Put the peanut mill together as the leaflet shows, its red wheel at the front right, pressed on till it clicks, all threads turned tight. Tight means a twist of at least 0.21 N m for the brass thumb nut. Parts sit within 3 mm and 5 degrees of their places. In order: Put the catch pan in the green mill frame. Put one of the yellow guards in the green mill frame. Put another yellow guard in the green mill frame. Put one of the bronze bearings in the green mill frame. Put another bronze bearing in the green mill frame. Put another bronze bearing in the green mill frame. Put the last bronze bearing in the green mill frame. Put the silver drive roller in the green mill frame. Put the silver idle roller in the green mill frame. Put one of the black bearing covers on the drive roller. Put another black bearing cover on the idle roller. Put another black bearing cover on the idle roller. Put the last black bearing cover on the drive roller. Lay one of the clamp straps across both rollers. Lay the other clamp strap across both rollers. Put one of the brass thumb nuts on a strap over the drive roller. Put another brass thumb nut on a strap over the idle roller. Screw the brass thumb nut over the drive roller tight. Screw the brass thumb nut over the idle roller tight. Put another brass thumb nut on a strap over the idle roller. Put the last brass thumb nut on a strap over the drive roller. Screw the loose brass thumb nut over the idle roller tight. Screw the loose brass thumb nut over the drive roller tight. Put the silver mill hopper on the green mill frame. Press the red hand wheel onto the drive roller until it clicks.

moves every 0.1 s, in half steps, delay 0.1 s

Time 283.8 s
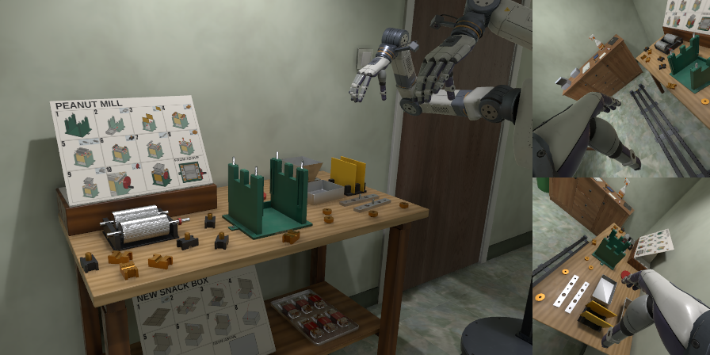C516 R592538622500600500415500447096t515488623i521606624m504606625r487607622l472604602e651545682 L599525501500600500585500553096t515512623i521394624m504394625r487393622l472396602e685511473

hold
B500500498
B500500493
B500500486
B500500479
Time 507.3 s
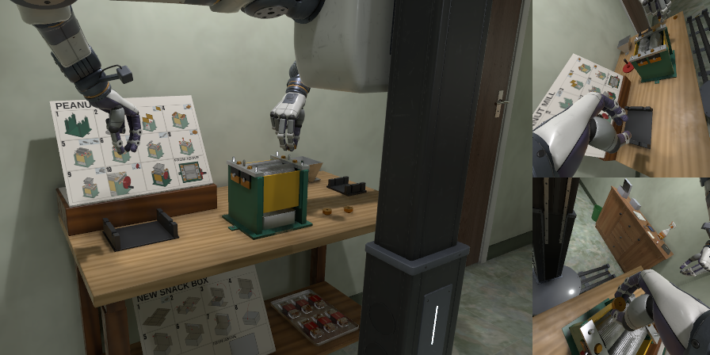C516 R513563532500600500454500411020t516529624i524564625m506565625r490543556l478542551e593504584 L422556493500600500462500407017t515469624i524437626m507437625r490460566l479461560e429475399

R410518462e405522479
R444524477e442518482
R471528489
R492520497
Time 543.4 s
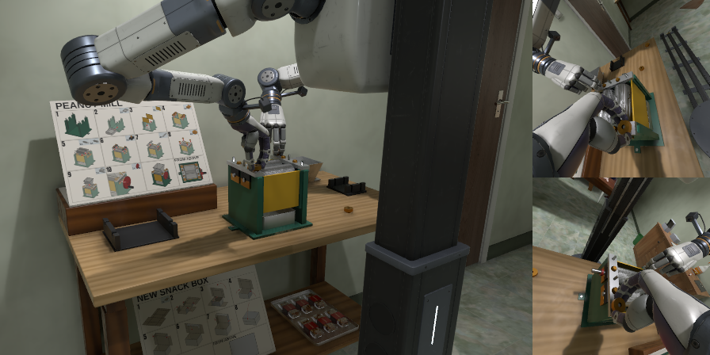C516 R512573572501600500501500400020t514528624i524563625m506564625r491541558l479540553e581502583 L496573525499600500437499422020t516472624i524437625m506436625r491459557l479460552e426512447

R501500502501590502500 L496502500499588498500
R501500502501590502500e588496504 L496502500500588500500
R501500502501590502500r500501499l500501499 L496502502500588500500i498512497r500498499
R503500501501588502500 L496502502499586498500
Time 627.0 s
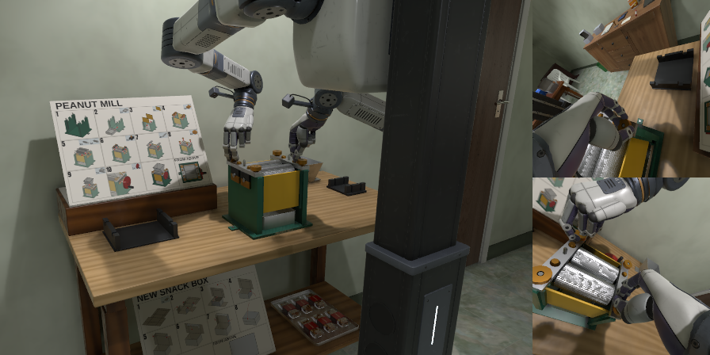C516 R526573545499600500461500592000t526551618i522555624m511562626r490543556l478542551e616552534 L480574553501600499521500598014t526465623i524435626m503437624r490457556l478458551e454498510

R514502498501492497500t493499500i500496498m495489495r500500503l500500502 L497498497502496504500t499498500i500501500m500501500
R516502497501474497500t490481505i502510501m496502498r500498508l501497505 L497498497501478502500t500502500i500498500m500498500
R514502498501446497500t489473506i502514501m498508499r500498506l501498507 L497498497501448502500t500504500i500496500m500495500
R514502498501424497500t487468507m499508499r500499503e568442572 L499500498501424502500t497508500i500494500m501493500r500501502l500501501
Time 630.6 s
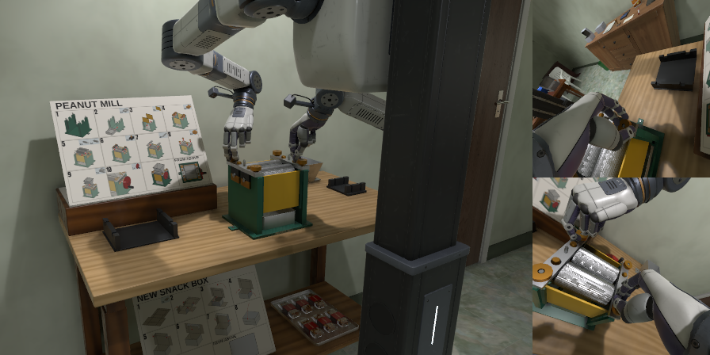C516 R527573545499600500459499591000t527549618i523561624m507564625r490541560l479540554e617551534 L479574552501600500519500598017t528466623i525434626m503436625r490457556l478458551e454499510

R511484495t486466507m499509500l500500502 L500480500t493511501i499493499m501491500r500502503l500501501e491480500
R508468499t485471504i500504501m500504500r500500502l500500502 L503462501t490512501i499496499m502491500r500502506l501502505e487470499
R501434502t494491500m500501500r500500502e468500521 L503434501t490507501i499499500m503496501r500502506l500502504e482446504
R496410502t500504500m500499500e448500526 L500412500m502501500r500500503l501502504e481434502
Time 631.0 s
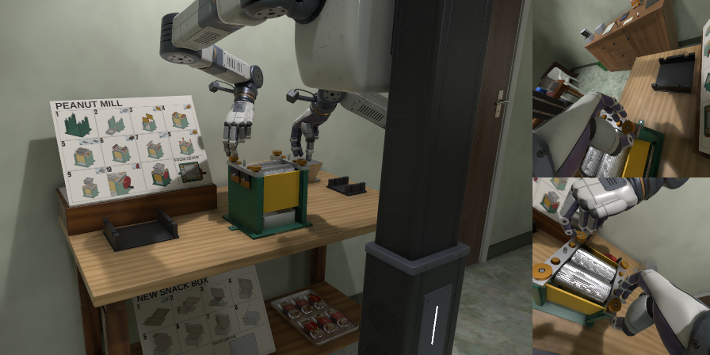C516 R528566544499600500459500591042t512514625i524571626m506572625r490540565l478539558e614552535 L480566553500600500520500598036t519478624i524428625m505426625r490460561l478460555e452493510

R495410498500498500500t503508500l500500501e441504509 L497410499t497499500m501503500r500500502l501501504e484428503
R494424496e428538414 L499426498t498499500r500500502l501500504e490438502
R499436498t502503500e416552338 L500436500r500500502e494448501
R502438499l501500501e396538314 L502436499r500500502e493454499
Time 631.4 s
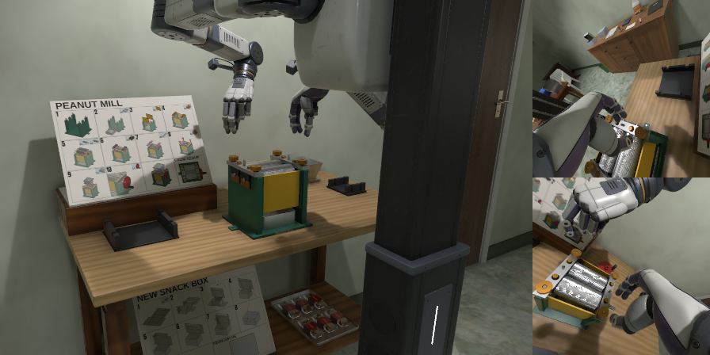C516 R527552544499600500458500591034t515522625i524571626m506571625r490540566l478539559e605554532 L479552553500600500520500598033t516477624i524429626m506429625r490460563l479461558e450483510

R501446502503502497500e398512357 L499426498r500500502l500500501e496440500
R499470503e437500423 L498418501r500500502e497434497
L499436503e499452498
L503468503
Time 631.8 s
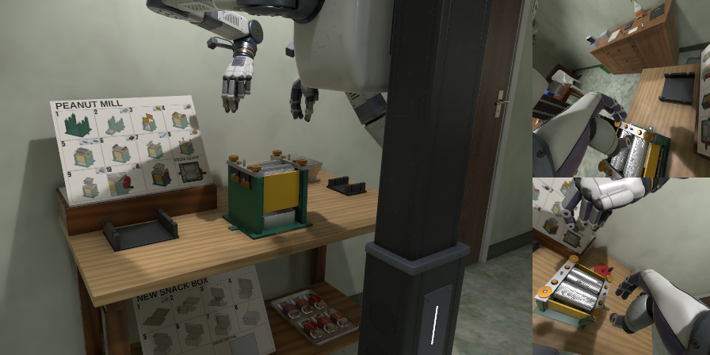C516 R527543544500600500458500591033t515522625i524570626m506571625r490540567l479539560e586559504 L479535552500600501520499598033t515477624i524429626m506429625r490460566l479461560e448469510

hold
hold
hold
hold
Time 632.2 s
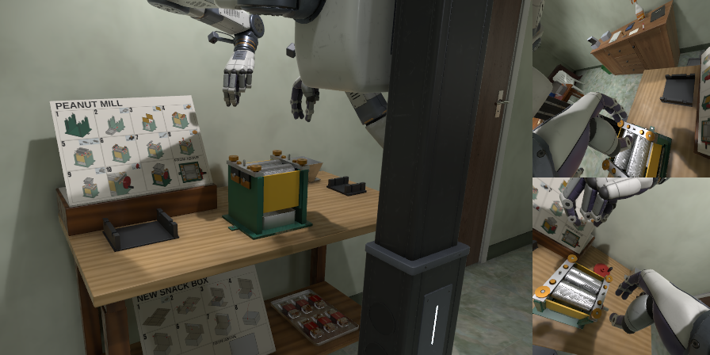C516 R528543544500600500458500591033t515522625i524570626m506571625r490540567l479539560e587559504 L480535552500600500520500598033t515477624i524429626m506429625r490460566l479461560e449469510

hold
R500506500e497506499 L501506502
R500518500e497518499 L501518502e500518500
R500534500e498534501 L500536500e500534500
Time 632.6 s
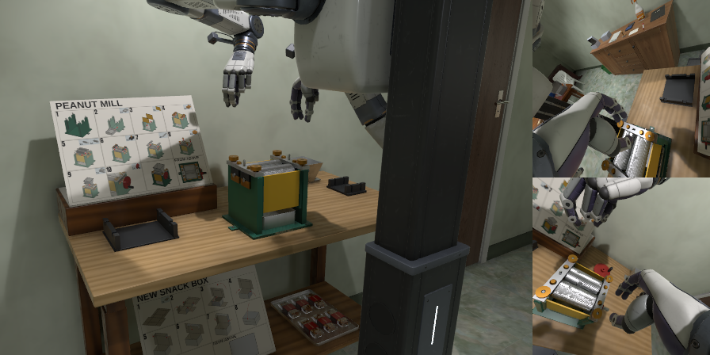C516 R528545544500600500458500591033t515522625i524570626m506571625r490540567l479539560e587560504 L480536553500600500520500598033t515477624i524429626m506429625r490460566l479461560e449470510

R500548500e504544498 L499550498e500546500
R500560500e513548494 L500560500e500554500
R500554500e507546497 L500552500e500550500
R500548500e502546499 L500548500e500548500
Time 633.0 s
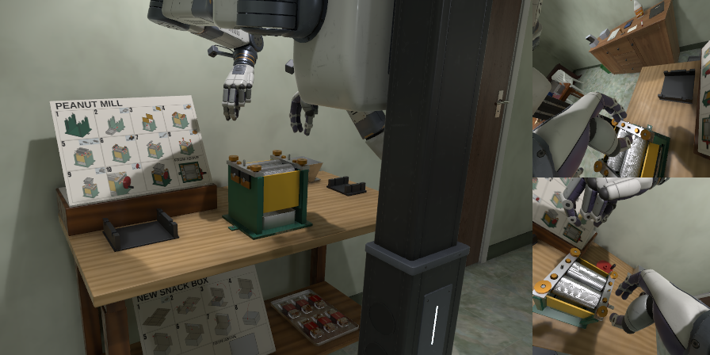C516 R528555544500600500458500591033t515522625i524570626m506571625r490540567l479539560e588569503 L480547552500600500520500598033t515477624i524429626m506429625r490460566l479461560e449480510

R500542500e496546502 L500544500e499546498
R500544500e500546500 L500546500e500546500
R500546500e500546500 L500546500e500546500
R500542500e496546502 L500540500e500542500
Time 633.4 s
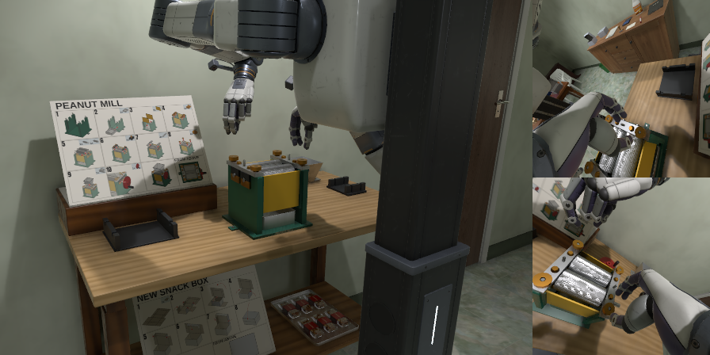C516 R528564544500600500458500591033t515522625i524570626m506571625r490540567l479539560e588578503 L480556552500600500520500598033t515477624i524429626m506429625r490460566l479461560e449489510

R500532500e485542507 L500530500e499536498
Re485524507
hold
hold
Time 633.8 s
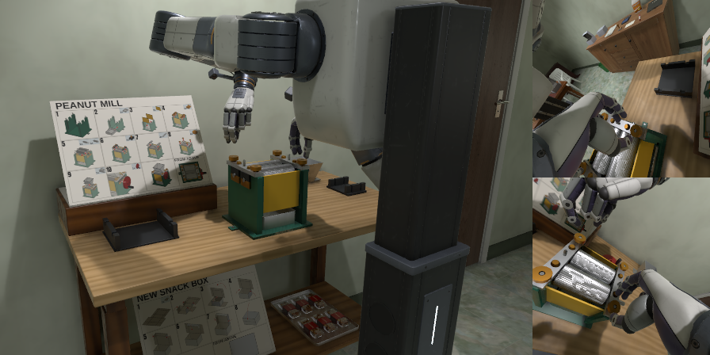C516 R528568544500600500458500591033t515522625i524570626m506571625r490540567l479539560e586584504 L480560552500600500520500598033t515477624i524429626m506429625r490460566l479461560e448494510

hold
hold
hold
R502498519499492498500t500505499i500497499m500498499r500500499 L489502490500488500500
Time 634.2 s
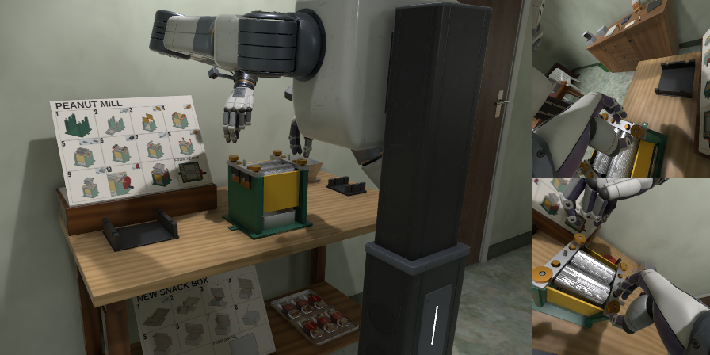C516 R528568544500600500458500591033t515522625i524570626m506571625r490540567l479539560e586584504 L480560552500600500520500598033t515477624i524429626m506429625r490460566l479461560e448494510

R506494537500484496500t501517496i499491498m500493498r500500498l500500498 L476500476500474500500
R510488566503472492500t500506499i500497500m500498500r500500499l500499500 L458498460500456500500e453480453
R512486589505460491500t501516495i499492498m500492498r500501498l500500498 L446498448500444500500e441476437
R516486613506450489500t500499500i500500501m500499500r500500501l500500501e532482630 L436496437500432500500e429482416
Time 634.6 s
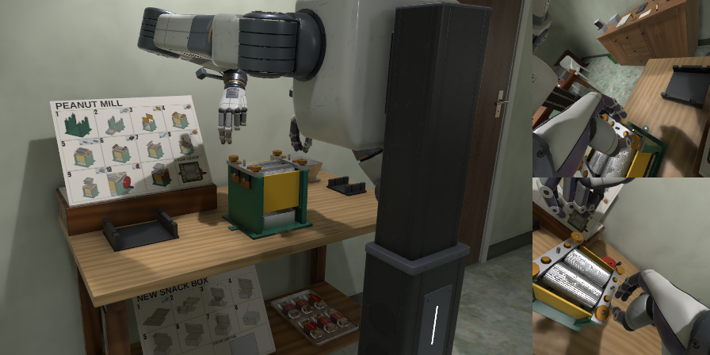C516 R529567553504600501446501584018t516533623i523565625m506567624r490540565l479539559e586584510 L474560547500600500499500600033t515477624i524429626m506429625r490460566l479461560e443493505

R519488625508444488500t501510497i499494498m500494498r500500498l500501498e577464665 L434498431499428498500e425496402
R524498632509440485500t499489503i501504501m500503502r500500501l500500501e596454654 L431496430499426498500e429498392
R525510629509438487500t499490503e585454606 L432496432500426500500e437500386
R521522615509444491500 L431496430500426500500e445502378
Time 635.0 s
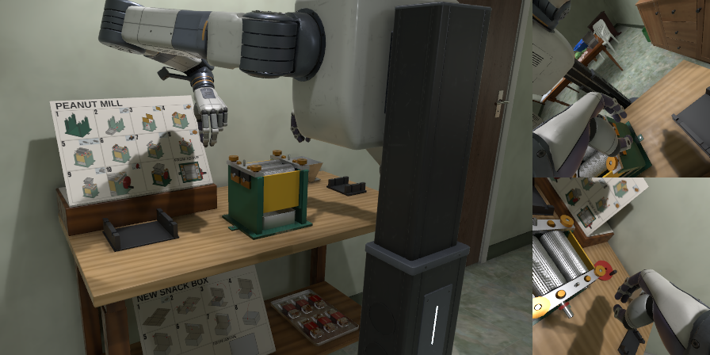C516 R534565579512599509418504557014t516535622i523563624m506564624r491540565l479539558e597578538 L461559533500600500451500587033t515477624i524429626m506429625r490460566l479461560e429491487

R517524596510454493500 L433498429500428500500e454510374
R512524569508466494500 L434498431499426498500
R508518551507474497500 L437498434499426498500
R507518539504480498500 L440496439500426500500
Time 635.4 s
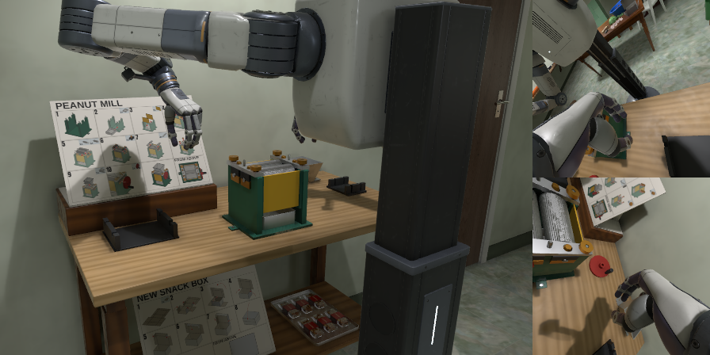C516 R537570598512597519404506529024t515527624i524566625m506566625r491540566l479539559e608571549 L445558518500600500411500546033t515477624i524429626m506429625r490460566l479461560e418493456

R509518540505480498500 L445496441500426500500
R510520546505478498500 L450496448500428500500e504504386
R511524559507472497500 L454498451500426500500e511506388
R515534581509464496500 L459498457500430500500e517508396
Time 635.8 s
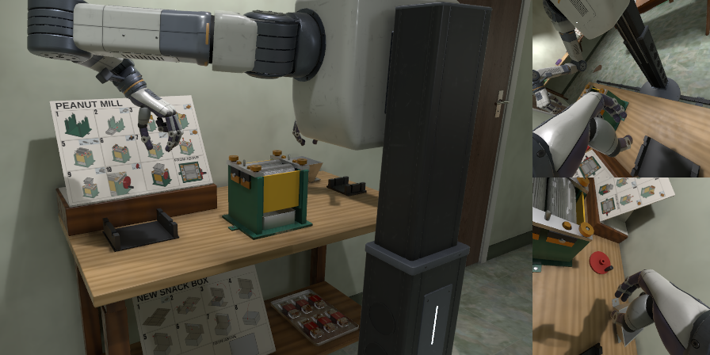C516 R539573606511597523402507516024t515527624i524566625m506566625r491540566l479539559e611569552 L436558508500600500400500502033t515477624i524429626m506429625r490460566l479461560e417494437

R518544604510454493500 L465498461500432500500
R523552619513450494500 L473498470500444500500
R523552624514452496500 L482498480500456500500
R523554624513454499500 L487498486500466500500
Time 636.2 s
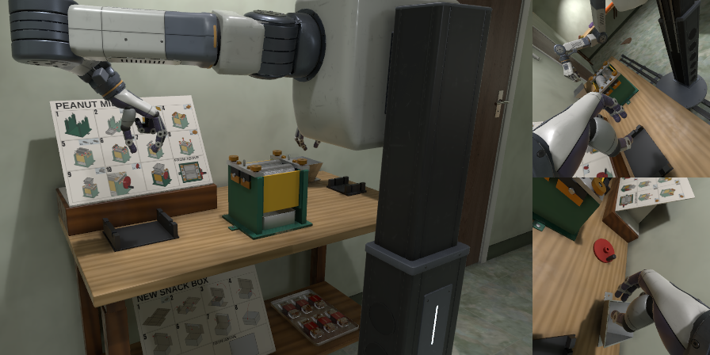C516 R542582627506594533402511486024t515527624i524566625m506566625r491540566l479539559e613562560 L430557501500600500408500460033t515477624i524429626m506429625r490460566l479461560e421496418

R523554624513456499500 L488498488500468500500
R520552612513462499500 L488498488500470500500
R516546598511468500500 L489500485500470500500
R511534574509476500500 L485500482501460502500
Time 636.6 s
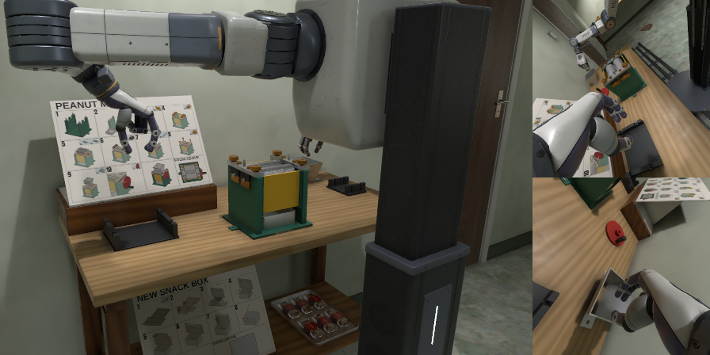C516 R547592651496592540410514460024t515527624i524566625m506566625r491540566l479539559e606552571 L427557499500600500419500441033t515477624i524429626m506429625r490460566l479461560e424498410

R510522551506482499500 L481498478503446501500
R504512523 L480496474502440499500
L482496475500442500500
R500500500 L487498482500456500500
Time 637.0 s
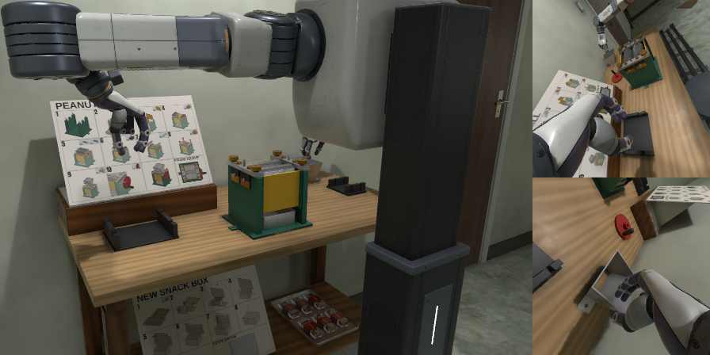C516 R548596660492590542414515451024t515527624i524566625m506566625r491540566l479539559e597542578 L423557494500600500446500416033t515477624i524429626m506429625r490460566l479461560e429501400

L491500489500470500500
L496500495500486500500
hold
hold
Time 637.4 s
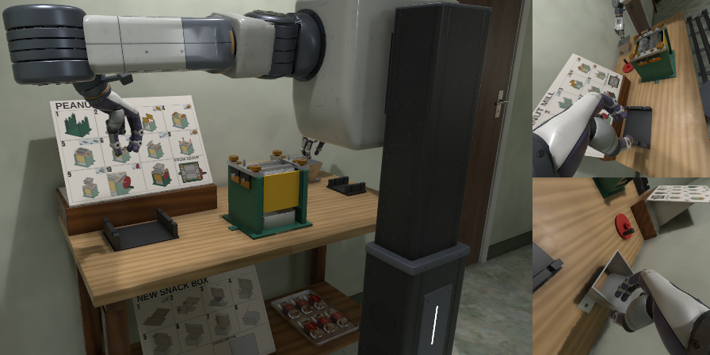C516 R548596660492590542414516451024t515527624i524566625m506566625r491540566l479539559e597542578 L422556492500600500462500407033t515477624i524429626m506429625r490460566l479461560e433502394

hold
R501512497
R501526497
R501542497
R500544500
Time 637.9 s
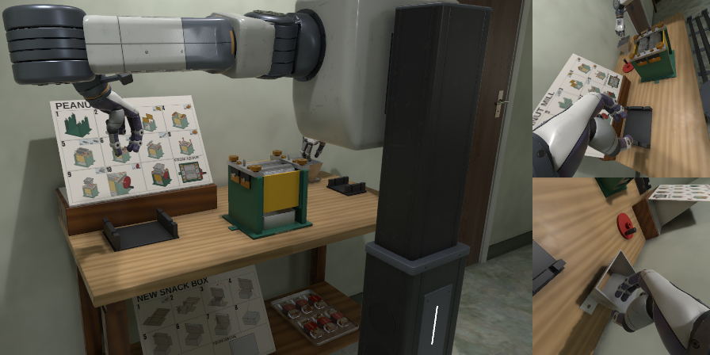C516 R548599659492590542414516451024t515527624i524566625m506566625r491540566l479539559e596543578 L422556492500600500462500408033t515477624i524429626m506429625r490460566l479461560e433502394

R500542500
R500532500
R500520500
R500508500
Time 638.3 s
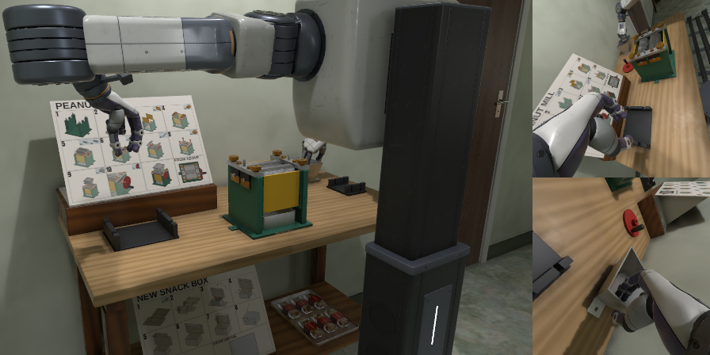C516 R548607659492590542414515451024t515527624i524566625m506566625r491540566l479539559e593542578 L422556492500600500462500408033t515477624i524429626m506429625r490460566l479461560e433502394

hold
Rt500505500i500496500m500495500
hold
Rt500505500i500496500m500495500
Rt500504500i500496500m500495500
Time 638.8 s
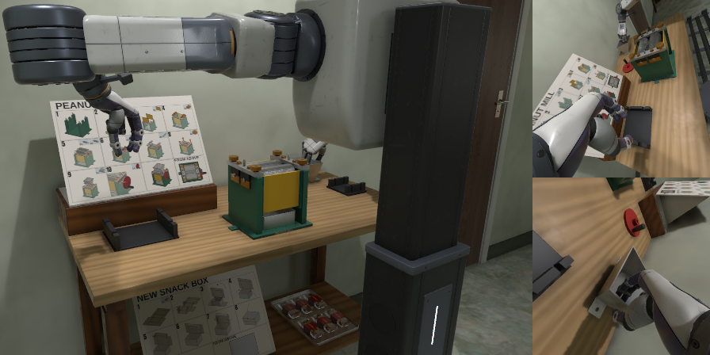C516 R548607659492590542414516451016t515531624i524562625m506562625r491540566l479539559e592542578 L422556492500600500462500408033t515477624i524429626m506429625r490460566l479461560e433502394

Rt500504500i500496500m500495500
Rt500504500i500496500m500495500
Rt500504500i500496500m500495500
Rt500504500i500496500m500495500
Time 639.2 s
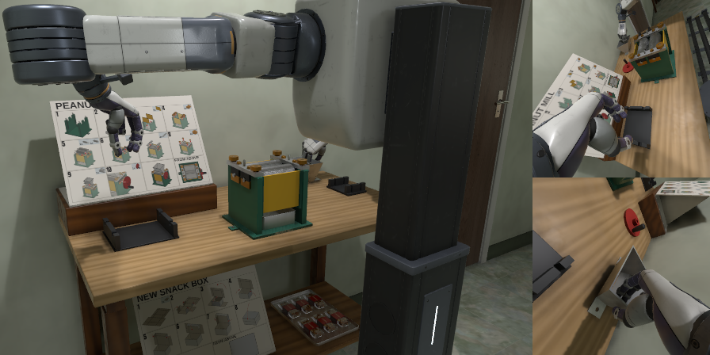C516 R548607659492590542414516451007t515535624i524558625m506557625r491540566l479539559e592542578 L422556492500600500462500408033t515477624i524429626m506429625r490460566l479461560e433502394

Rt500504500i500495500m500495500
Rt500505500i500495500m500499499
Rt500502500i499499500m500498499
Rt502517493i498494497m499491495r499500499l500500499
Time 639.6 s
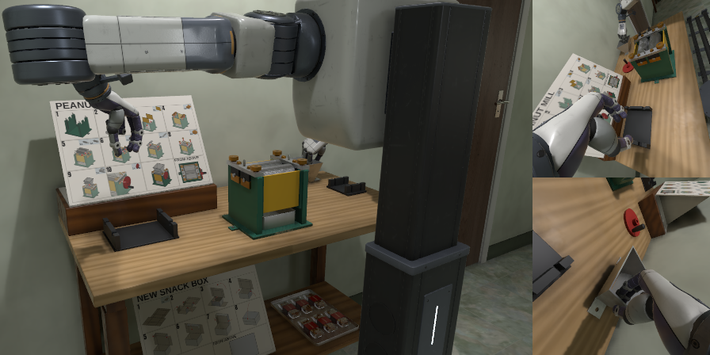C516 R548607659492590543414516451001t515538625i525554626m507554626r491540566l479539559e593542578 L422556492500600500462500408033t515477624i524429626m506429625r490460566l479461560e433502394

Rt504531484i496486493m498483491r500500497l500500497
Rt506540475i495481490m498479487
Rt506539476r500500497l501501497
R495490498499496503500i495481490m497479487r500500497l501501498
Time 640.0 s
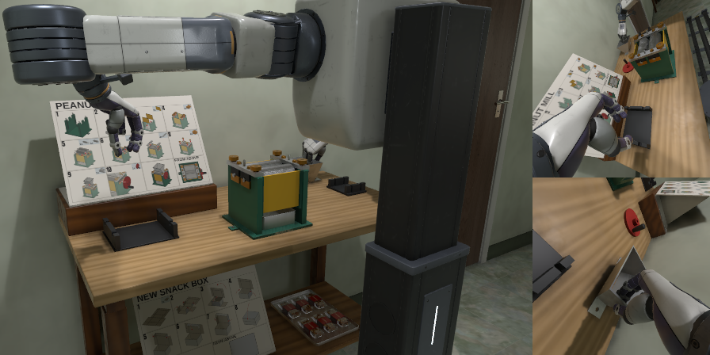C516 R548607659492590542414516451000t515540624i524553625m507553625r490540563l479539557e593542578 L422556492500600500462500408033t515477624i524429626m506429625r490460566l479461560e433502394

R489476494495488504500i494482491l501501498
R482458489492480506500m498480488r500500497l500500498
R476444485488474508500
R475434483486474508500t506538477i497480489r500501497l500500498
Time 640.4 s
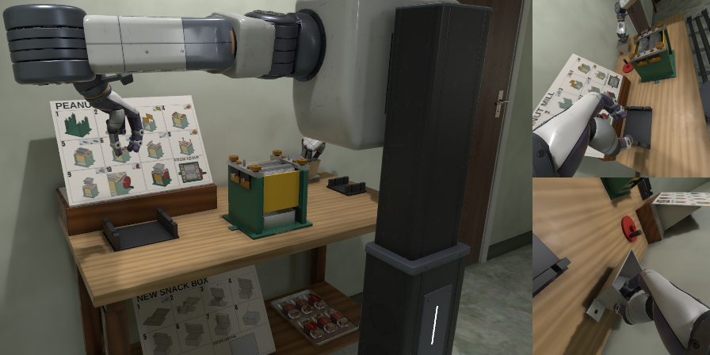C516 R546603658486591539418512444000t515541623i522553625m507552625r490540560l479540554e591539580 L422556493500600500462500408033t515477624i524429626m506429625r490460566l479461560e433502394

R476430487488478508500
R487436491494486505500t505536479i497478489m498478486l500501498
R496448495t505535479r499501499
R504470498i496479489m497476484r499501499
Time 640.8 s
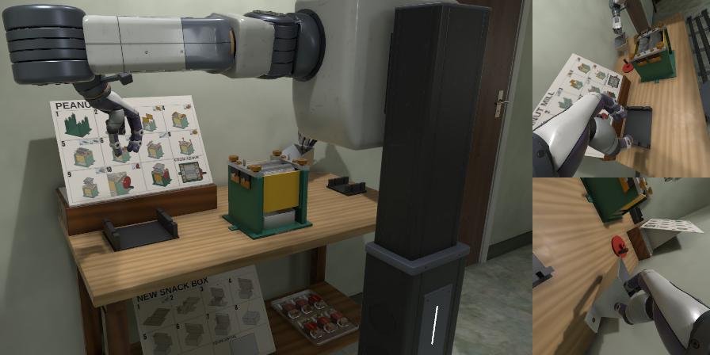C516 R541590655477593530427503432000t515543623i522554625m506554627r491541557l479541552e588531583 L422557492500600500462500408033t515477624i524429626m506429625r490460566l479461560e433502394

R502488499
hold
hold
hold
